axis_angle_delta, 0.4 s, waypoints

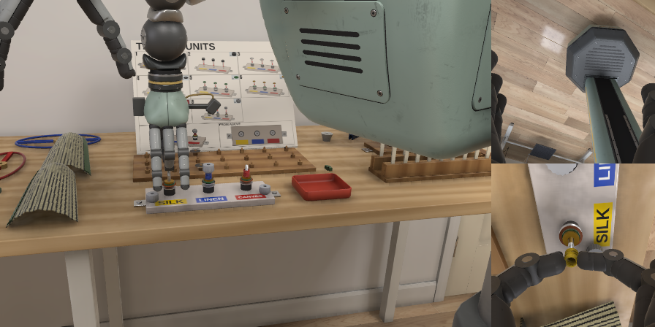R 525 37 69, 0 1 -100, -92 39 1, 8, tips 0 -15 128, 23 83 143, 0 10 130, -23 83 143. L 360 245 282, 0 0 -100, 0 -100 0, 126, tips 0 76 145, 23 -74 147, 0 -74 147, -23 -74 147. Base. Camera -178 380 356, 76 -56 -34, -59 -81 2

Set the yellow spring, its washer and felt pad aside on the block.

right position: 0.0 0.0 -0.5; rotation: 0.97 -0.19 0.17 0.1; gripper: 0.0; thumb: 0.0 0.2 -0.1; index: 0.0 0.0 0.0; middle: 0.0 -0.4 -0.2; ring: 0.0 0.0 0.0
left position: 0.0 0.0 0.0; rotation: 0.75 -0.57 -0.33 0.1
base: 0.0 0.0 0.0
